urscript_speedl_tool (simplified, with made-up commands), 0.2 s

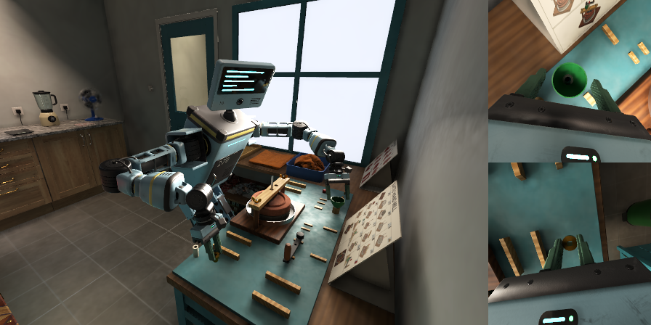R -89 550 588, 22 97 -14, -53 0 -85, 26. L 481 553 980, 3 88 -47, -100 0 -7, 86. Base. Camera 651, 0 35 94, 100 -1 0

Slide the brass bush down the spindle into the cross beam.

right: speedl(in_tool([0.045, -0.158, -0.152, 0.01, 0.02, -0.03]), a=5)
right: rq_move(254)
left: speedl(in_tool([0.000, 0.000, 0.000, 0.00, 0.00, 0.00]), a=5)
left: rq_move(57)
set_base([0.000, 0.000, 0.00])
